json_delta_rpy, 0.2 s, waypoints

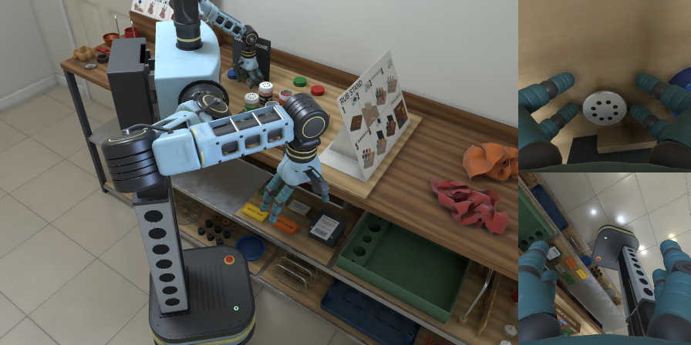R 241 -420 314, 0 0 -100, -95 -31 0, 112, tips 19 -66 131, 19 66 131, -19 66 131, -19 -66 131. L 291 585 15, 0 0 -100, -55 83 0, 57, tips 19 37 119, 19 -36 119, -19 -37 119, -19 36 119. Base. Camera 46 -1021 966, 14 73 -67, 99 -17 2

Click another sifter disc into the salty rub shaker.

{"right": {"position": {"x": -0.1, "y": 0.0, "z": -0.1}, "thumb": {"thumb_x": 0.0, "thumb_y": 0.1, "thumb_z": 0.0}, "index": {"index_x": 0.0, "index_y": -0.2, "index_z": 0.1}, "middle": {"middle_x": 0.0, "middle_y": -0.1, "middle_z": 0.0}, "ring": {"ring_x": 0.0, "ring_y": 0.1, "ring_z": 0.1}}, "left": {"position": {"x": -0.2, "y": 0.1, "z": -1.5}, "rotation": {"roll": 0.1, "pitch": 0.1, "yaw": 0.0}, "grip": 0.43, "thumb": {"thumb_x": 0.0, "thumb_y": -8.0, "thumb_z": -6.0}, "index": {"index_x": 0.0, "index_y": 8.0, "index_z": -6.0}, "middle": {"middle_x": 0.0, "middle_y": 8.0, "middle_z": -6.0}, "ring": {"ring_x": 0.0, "ring_y": -9.0, "ring_z": -6.0}}, "base": {"forward": 0.0, "left": -0.1, "turn_left": 0.0}}
